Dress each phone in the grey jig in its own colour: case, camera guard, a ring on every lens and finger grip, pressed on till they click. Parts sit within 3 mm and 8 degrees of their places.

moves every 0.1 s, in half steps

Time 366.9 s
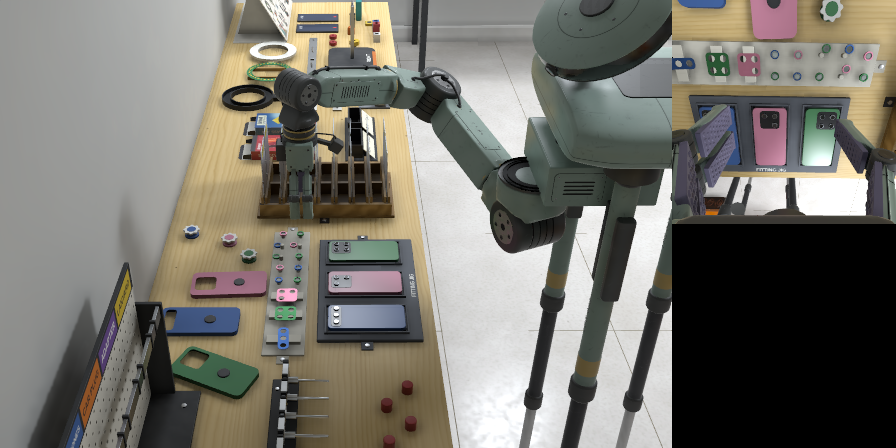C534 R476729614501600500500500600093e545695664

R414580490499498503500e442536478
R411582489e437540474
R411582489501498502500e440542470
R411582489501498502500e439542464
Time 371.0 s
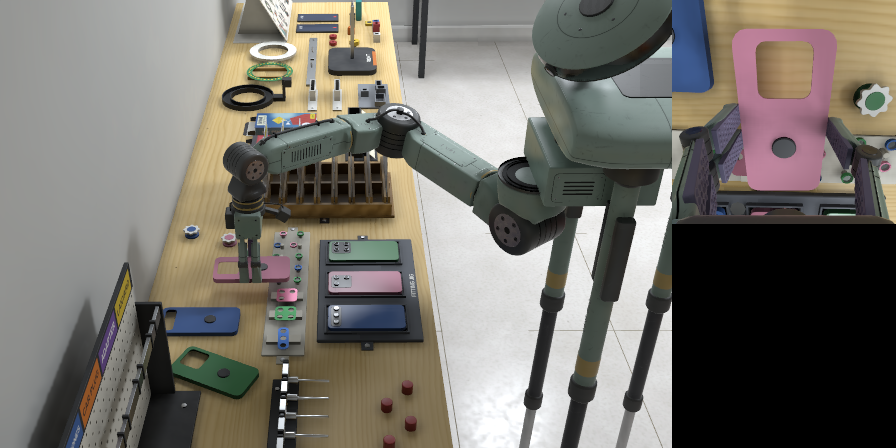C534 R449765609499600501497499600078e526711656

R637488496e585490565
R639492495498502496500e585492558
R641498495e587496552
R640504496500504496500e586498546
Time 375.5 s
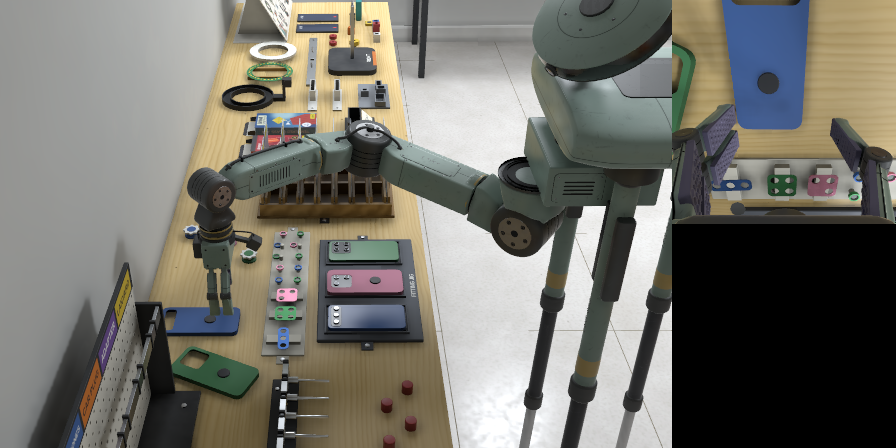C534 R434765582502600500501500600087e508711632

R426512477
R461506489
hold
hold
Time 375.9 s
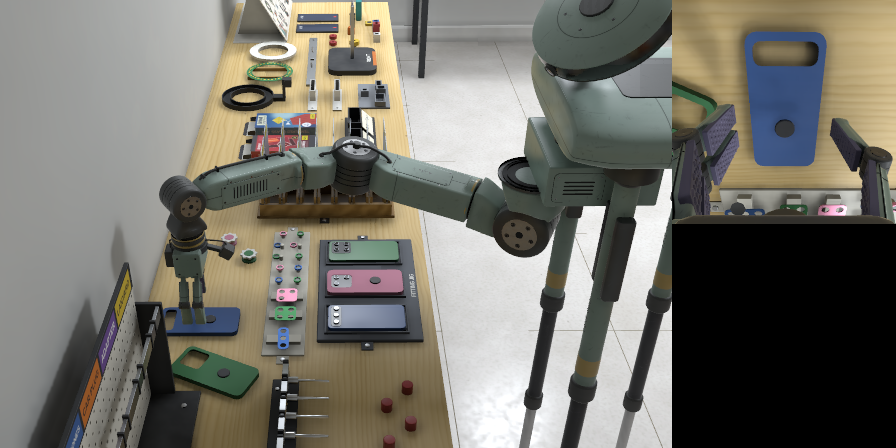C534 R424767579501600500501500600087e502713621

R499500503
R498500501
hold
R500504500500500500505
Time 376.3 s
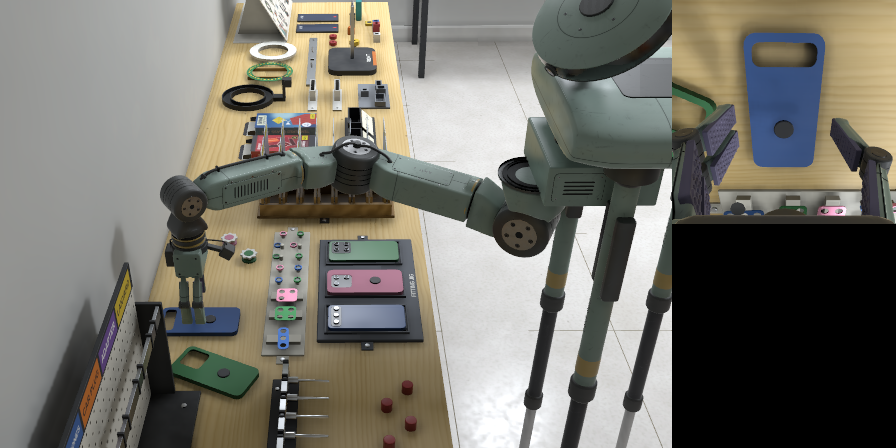C534 R424767579500600500501500600087e503713622

R500520500
R498538501
R498542501
R500532500
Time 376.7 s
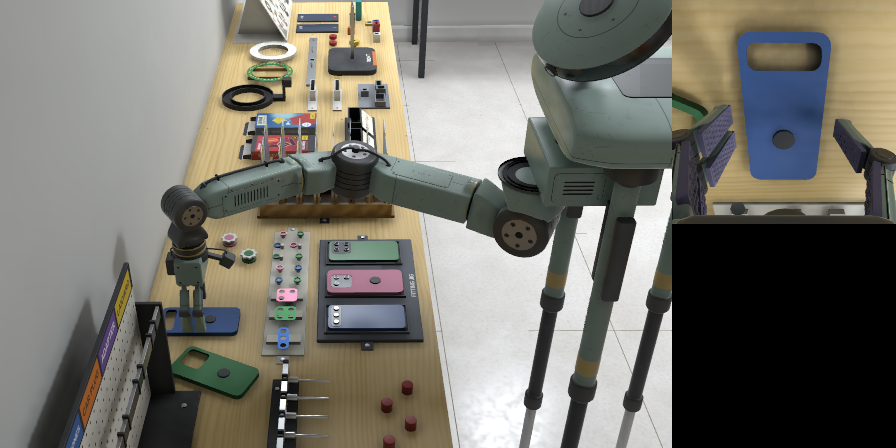C534 R423772579500600500501500600092e502716622

R502520499
R500510500
hold
R500502500
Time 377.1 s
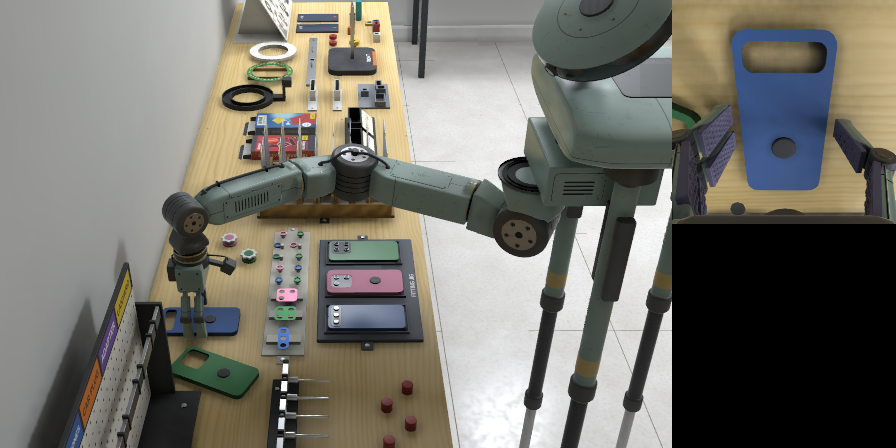C534 R423776579500600500501500600092e502718622

hold
hold
R500500500500502500476
hold
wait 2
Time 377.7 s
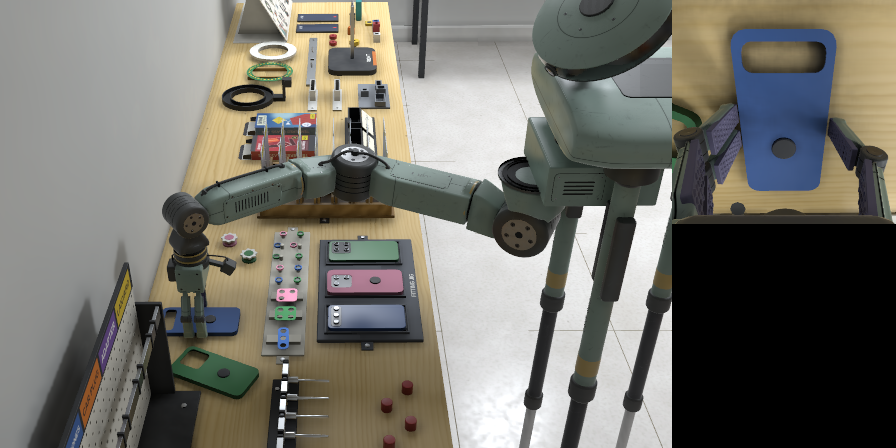C534 R423776579500600500501500600079e502718622

hold
hold
hold
hold
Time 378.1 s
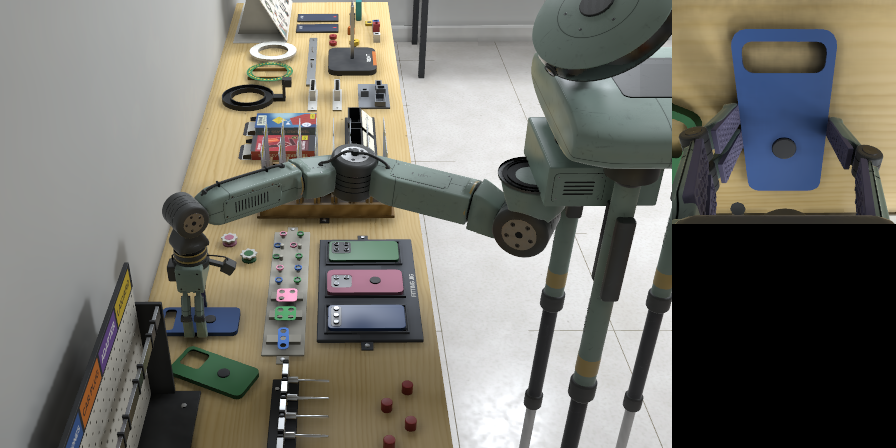C534 R423776579500600500501500600078e502718622

R500496500
R500474500
R504450500e508468503
R533450499
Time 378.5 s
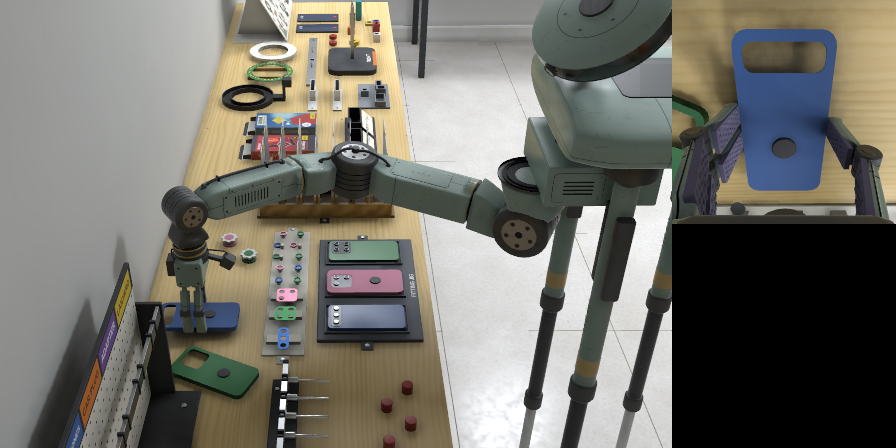C534 R424771579500600500501500600078e503715622

R570466500500500500500
R604478501
R623484500e554480589
R632486500499498498500e557478581
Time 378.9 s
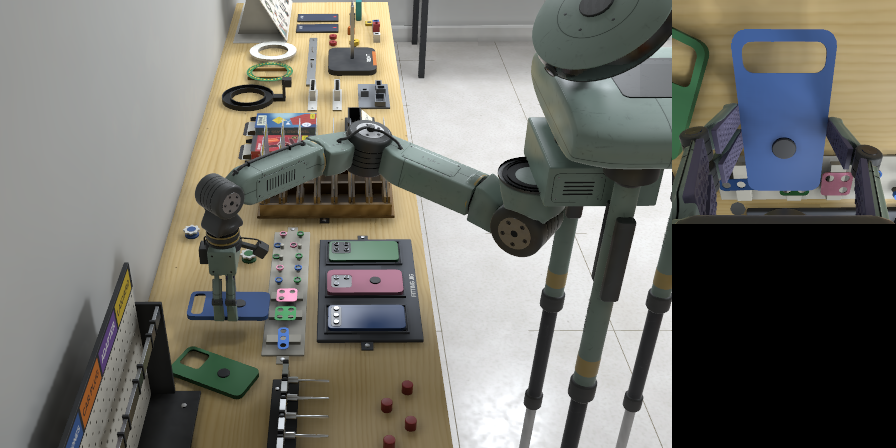C534 R439766579499600500501500600078e511710638

R636488498e557482572
R634494499e555488564
R632500500e553490556
R637504500e553492552
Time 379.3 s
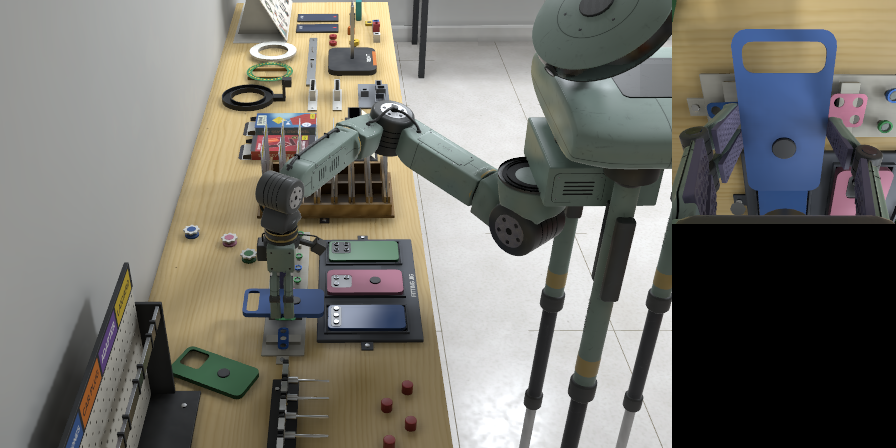C534 R467764578498600500501500600078e523707652

R636506498e552492545
R631510498
R627512498
R606510500
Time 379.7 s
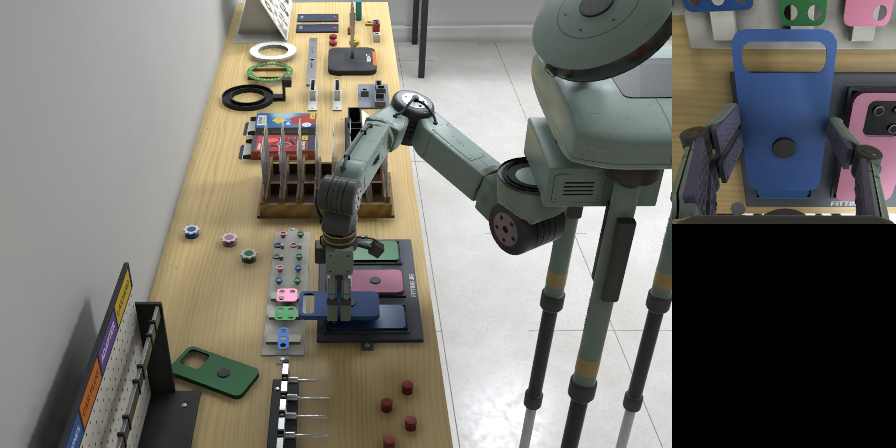C534 R498765578499600500501500600078e534706661

R579508500e527496518
R540504500
R514502497
hold
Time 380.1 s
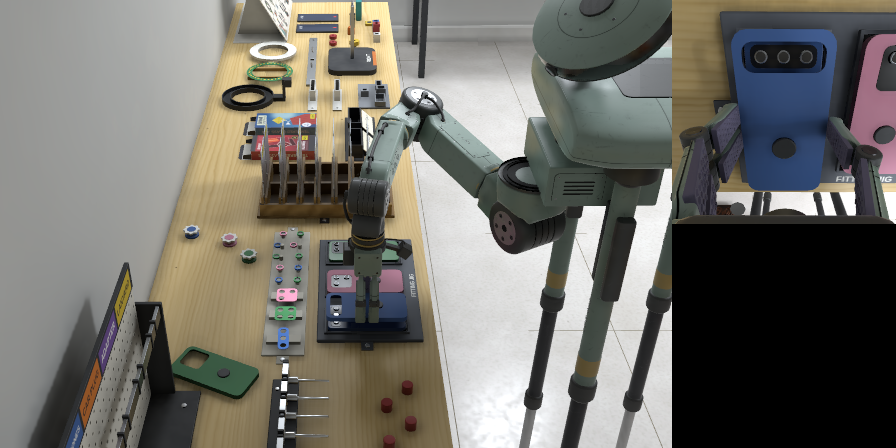C534 R508766578500600500501500600078e538705663

hold
hold
hold
R498514501
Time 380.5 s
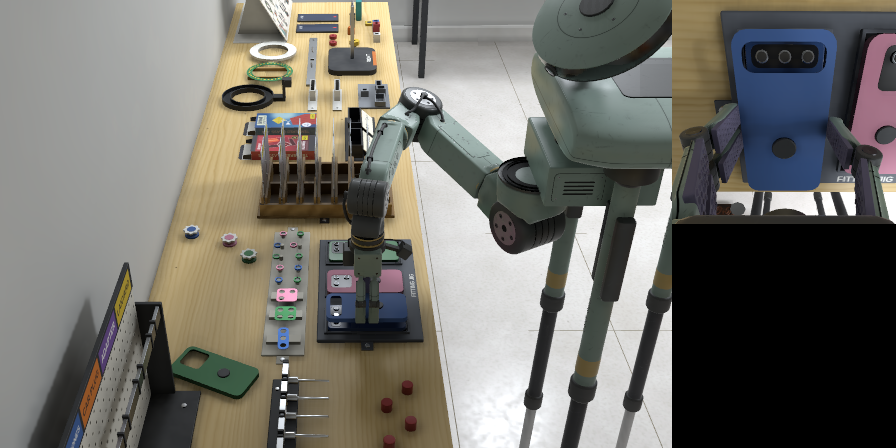C534 R508767578500600500501500600078e538705663

R499528503
R501532502
R500526500
R500522500
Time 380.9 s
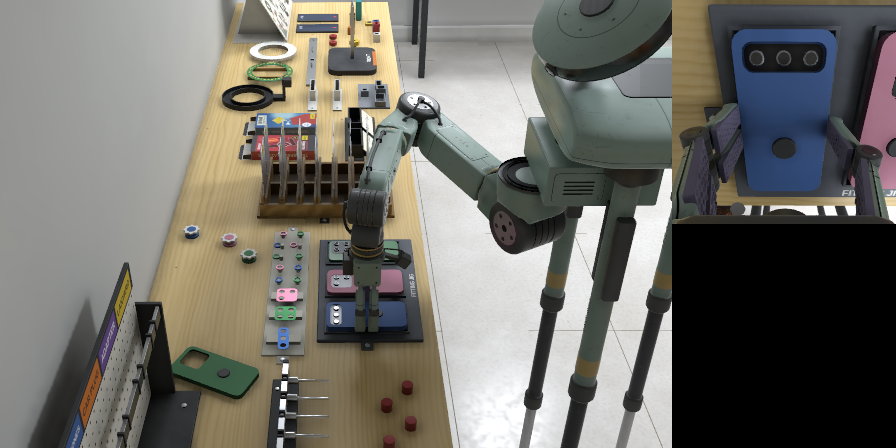C534 R508773578500600500501500600078e537708664

R500520500
R500522500
R500528500
R500530500
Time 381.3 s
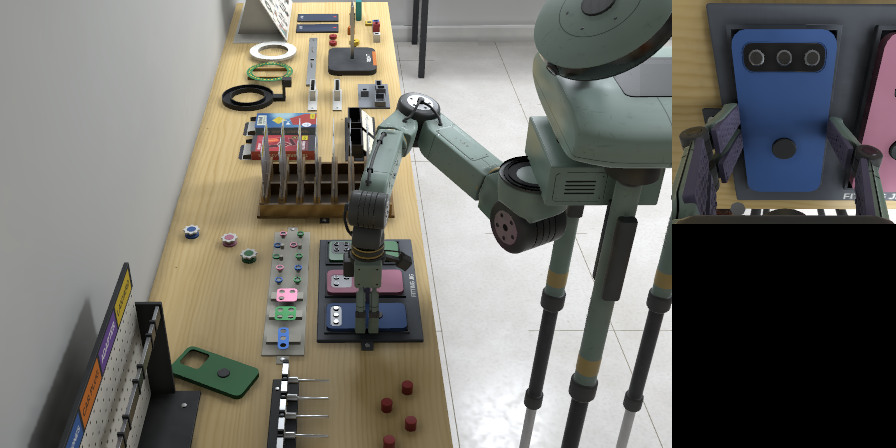C534 R508773578499600500501500600078e537709664

hold
hold
hold
R500514500501500497510
R500504500501500497509
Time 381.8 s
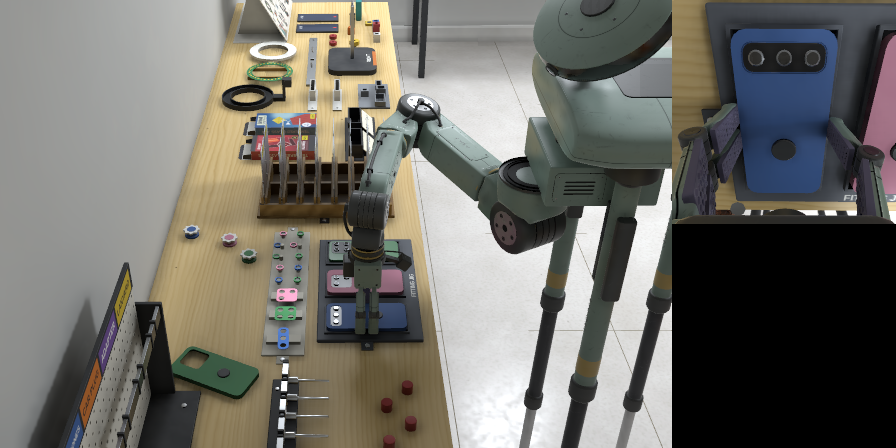C534 R508774578500600500501500600081e537710664

R500500500
R500494500
R500480500
R495466498
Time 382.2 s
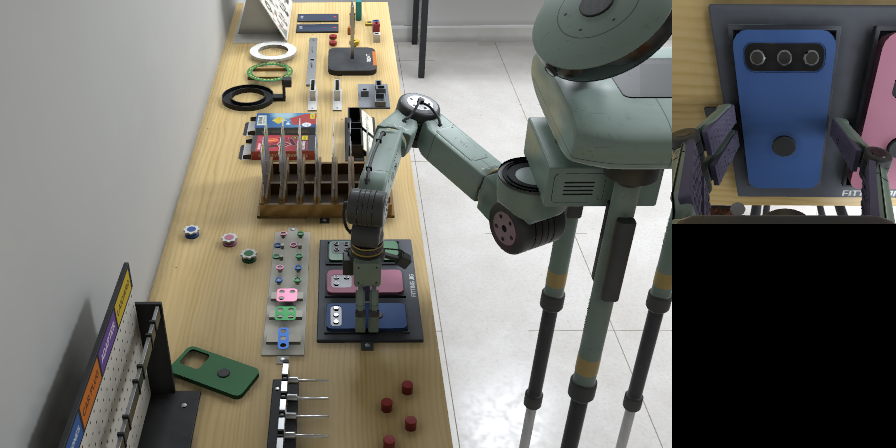C534 R508771578500600500500500600087e537709664

R468464485500506500500e482470478
R438470466500512500500e457472459
R411476453500516500500
R399478446500518500500
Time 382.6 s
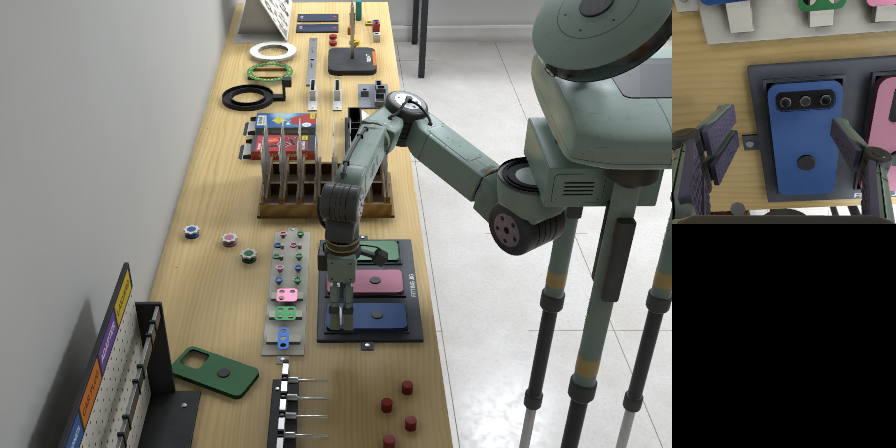C534 R494765571501600500509500600087e529704656

R393478444501520502500
R393480444501520502500e437488424
R390482442501522502500e441488420
R390486442499522503500e446490415
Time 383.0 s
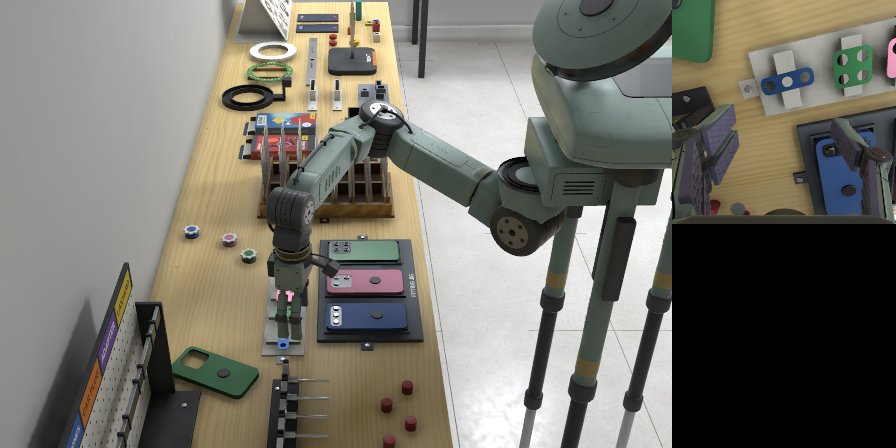C534 R471761559501600501524499597087e515702640

R390498442499520503500
R393512444499520503500
R394526446501520502500
R399530448499520503500e458526409
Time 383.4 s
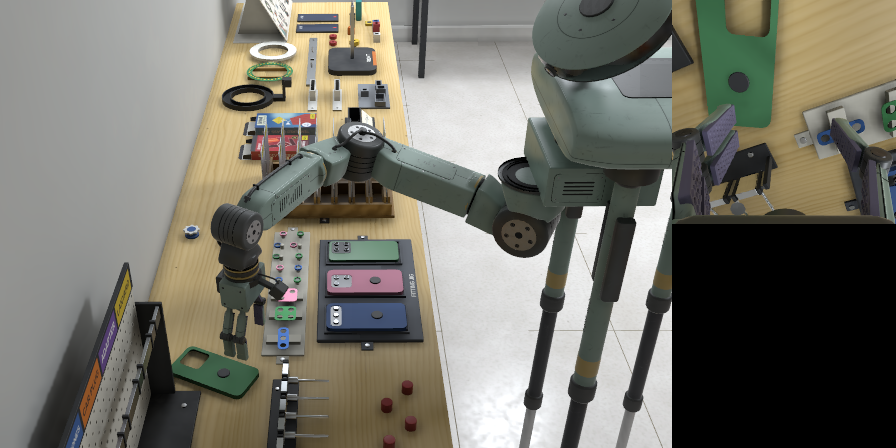C534 R452762549501600501536499593087e504705622

R417528457499516503500e472518422
R440520470500512504500
R466512486
hold
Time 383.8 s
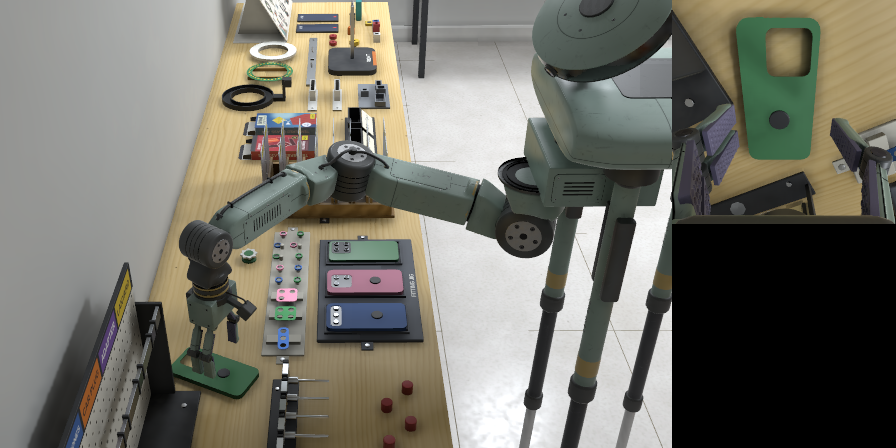C534 R439767542501600500545499589087e500709608

R498502501
hold
R502504499500500500500
R508520494
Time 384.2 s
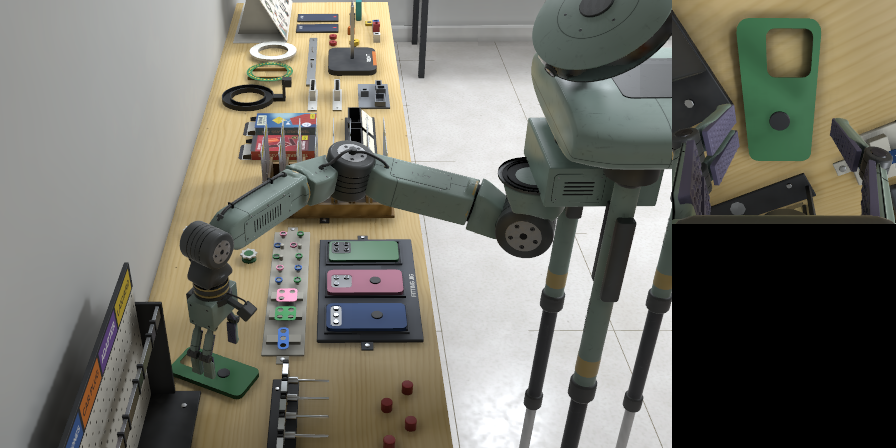C534 R439767542500600500545500589087e500709608

R513536486
R511540490
R504534495
R500522500
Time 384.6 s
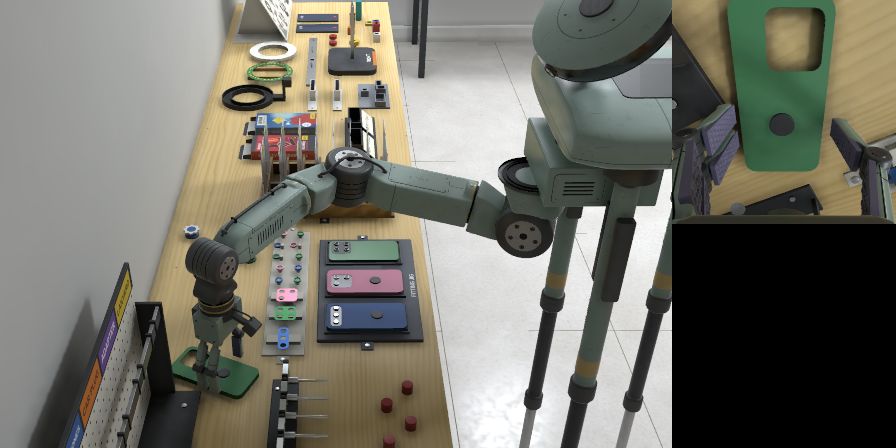C534 R440775540500600500545500589087e499713609

R500512500
hold
hold
hold
R500500500500500500481
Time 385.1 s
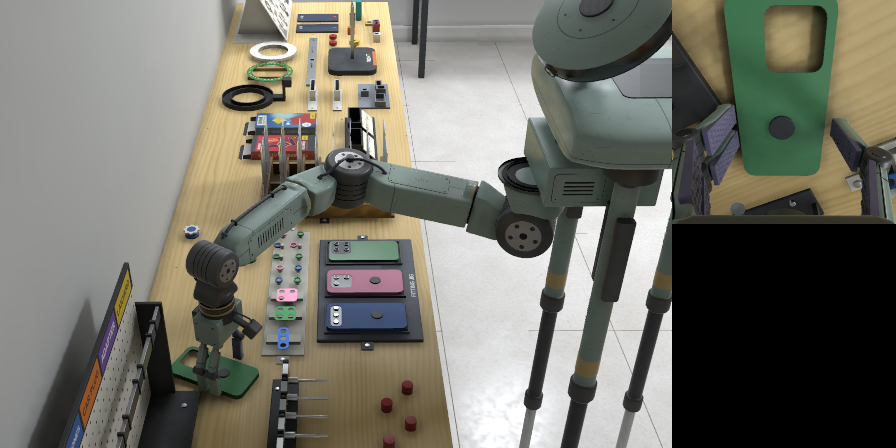C534 R440776540500600500545500589087e499713609

hold
hold
hold
hold
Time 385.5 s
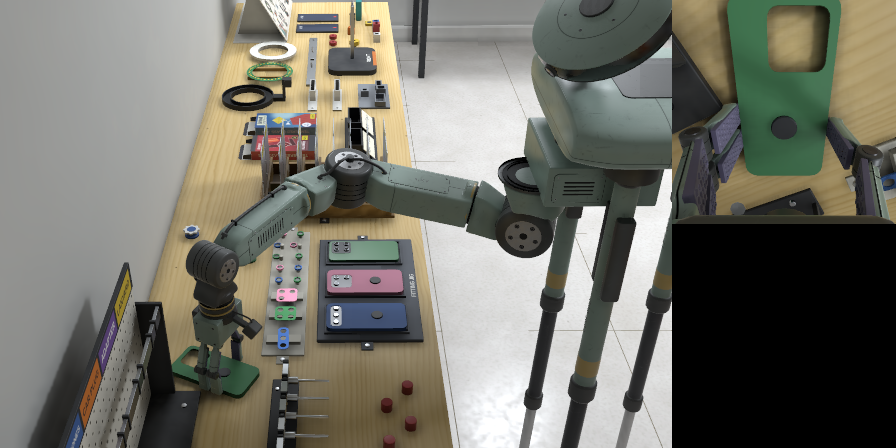C534 R440776540500600500545500589078e499713609

hold
hold
hold
R500486500
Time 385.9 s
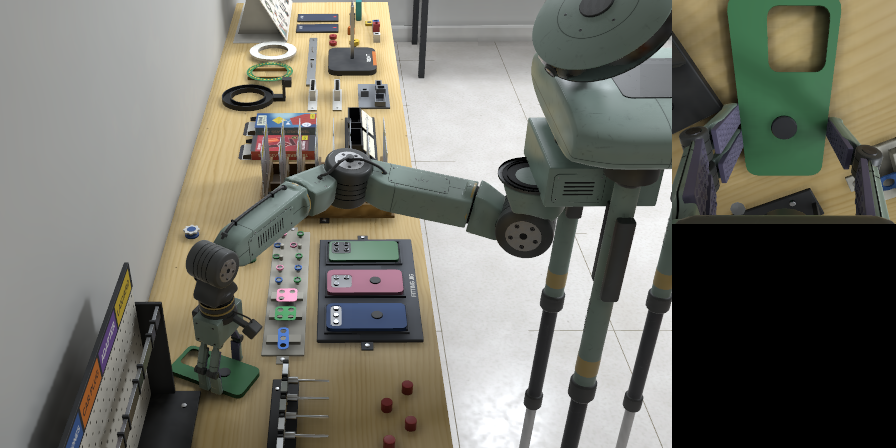C534 R440776540500600500545500589078e499713609

R500460500e504476498
R500432500e506462495
R500410500e509452491
R516420523500496500500
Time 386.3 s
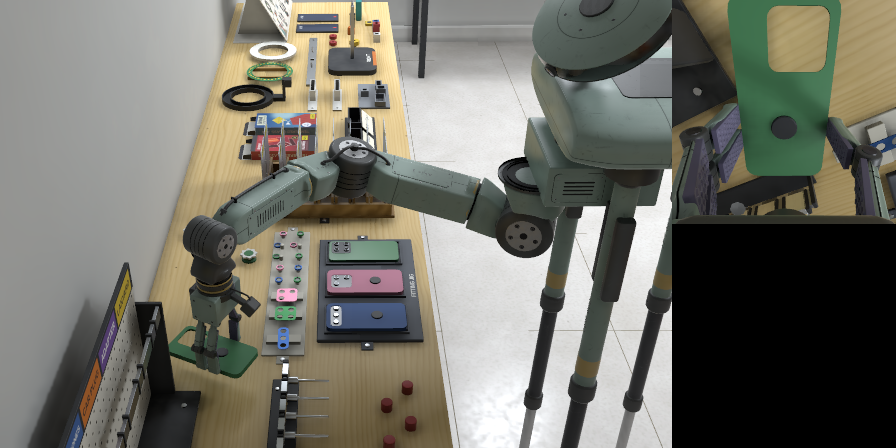C534 R441761540500600500544500590078e500707608

R549458565500490500500
R573490600499488498500
R583502610499486498500e555492629
R585506609501484497500e564492622
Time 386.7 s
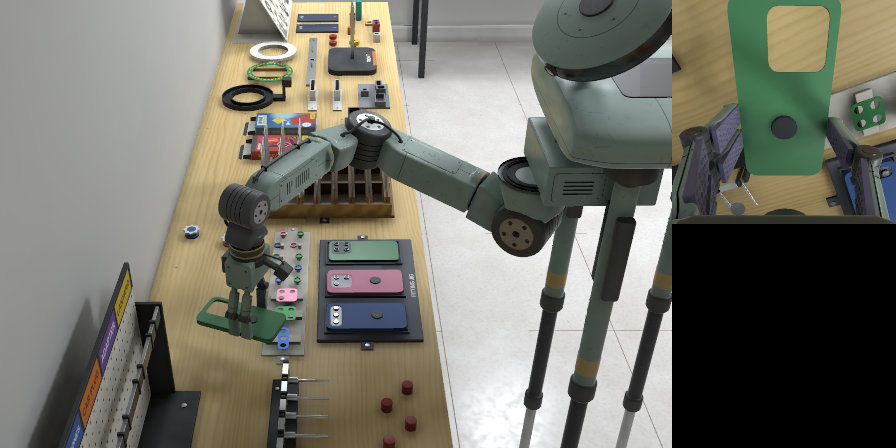C534 R455758560499600500536501593078e508703629

R587510609501484497500e571496614
R585514609501486497500e579502606
R583514610501486497500
R583514610501486497500
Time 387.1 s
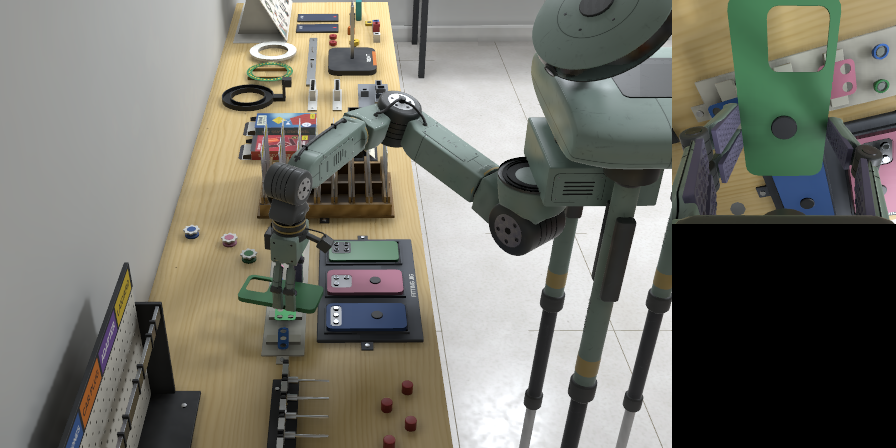C534 R473760583499600500526500597078e525703652

R584512608501486497500e601516588
R584514608501484497500e611516581
R587514613501484497500e623518574
R583514610501486497500e627524565
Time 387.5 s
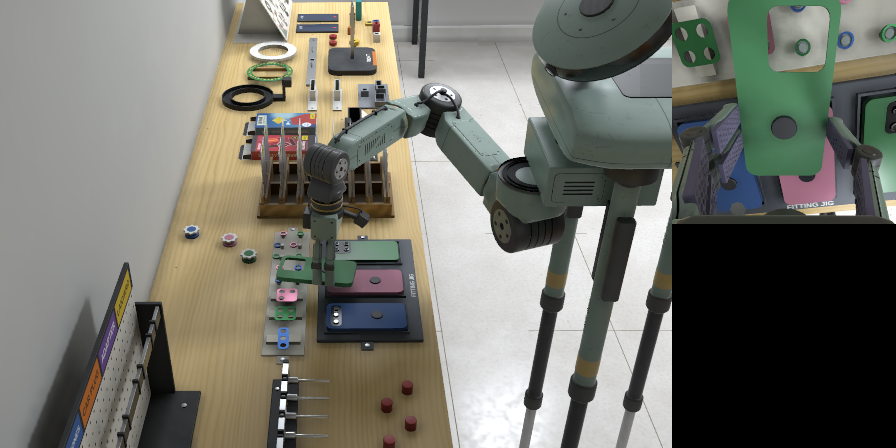C534 R491763605499600500515500599078e549706670

R582514609501486497500e633526554
R585514609502484499500e641530543
R583512606500484500500e641534529
R573512595501488497500e624532518
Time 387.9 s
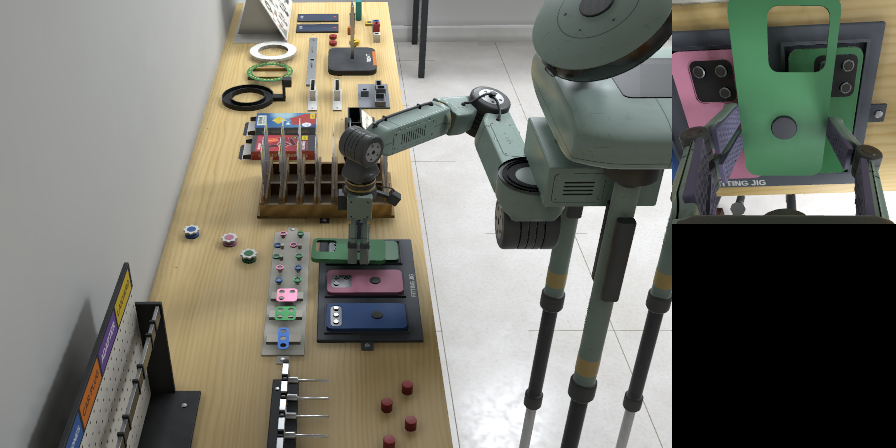C534 R508765627499600500504500600078e578713679

R556510575501490497500e598524508
R535506547e562514502
R516502523e530506501
Re504500500
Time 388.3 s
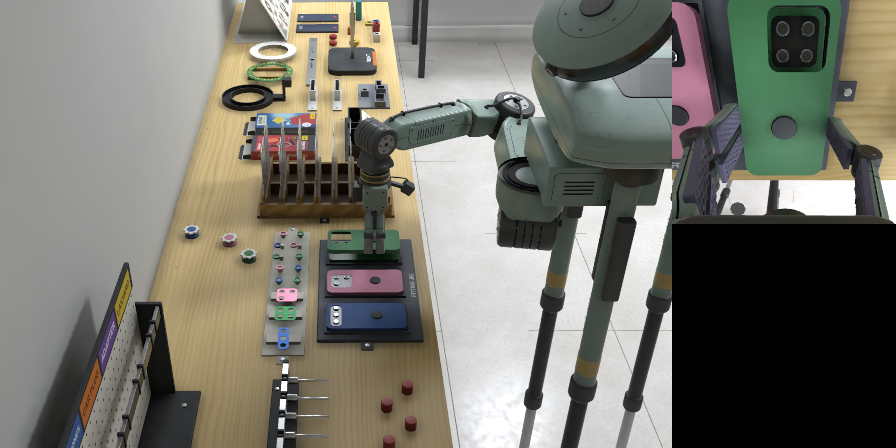C534 R514766635500600500501500600078e592716680

hold
hold
R500514500
R499528498
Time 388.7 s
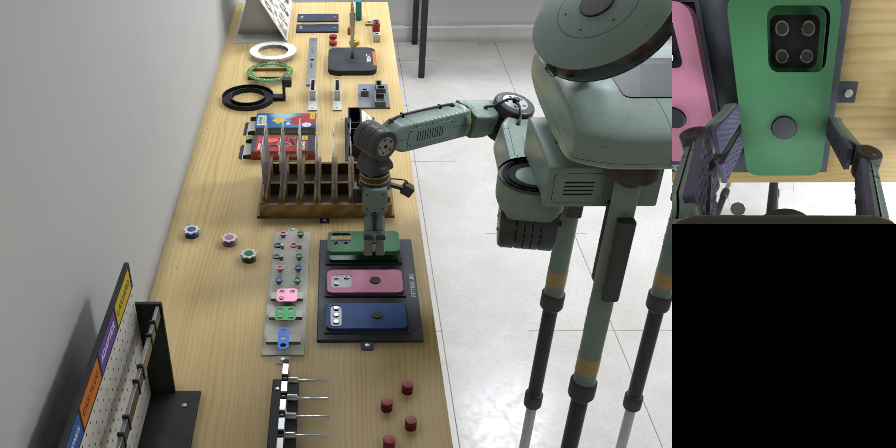C534 R514767635500600500501500600078e592717680

R501532497
R501526497
R500522500
R500522500
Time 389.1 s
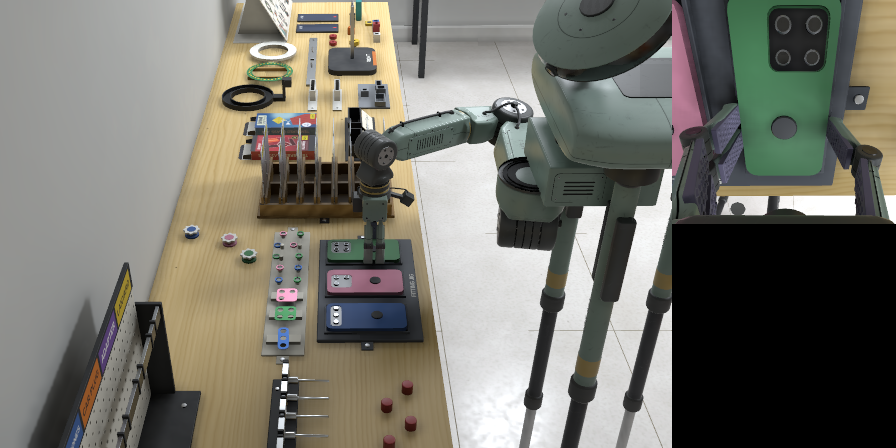C534 R514773635500600500501500600078e592720680

R500522500
R500528500
R500528500
hold
hold
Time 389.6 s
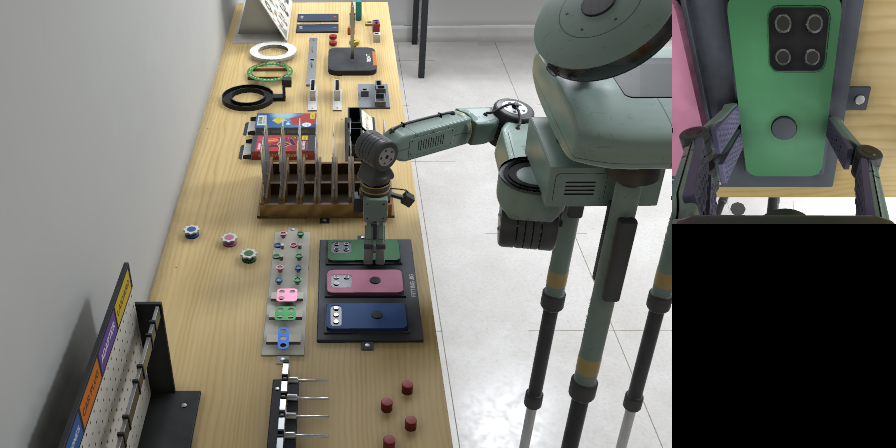C534 R514773635499600500501500600078e592721680

R500514500499500498510e499496498
R500504500499500498509e499490498
R499500498e500494500
R499494498e498498501
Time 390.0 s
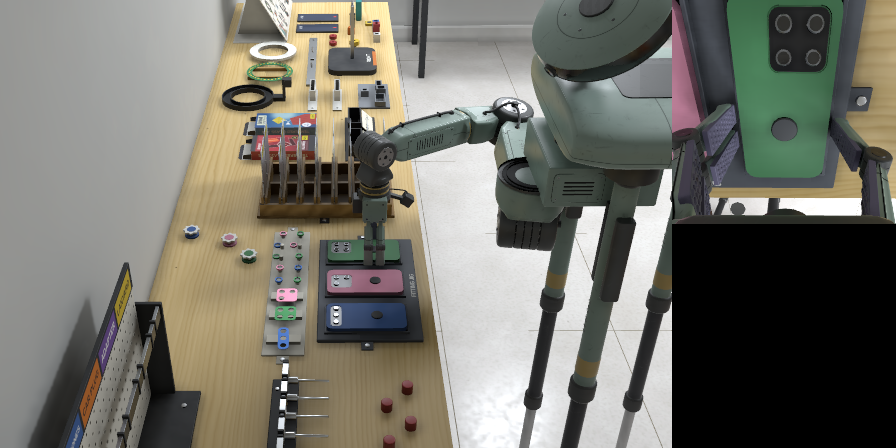C534 R514774635500600500501500600087e593720680

R500480500
R495466496
R479462468
R458468436500498500500
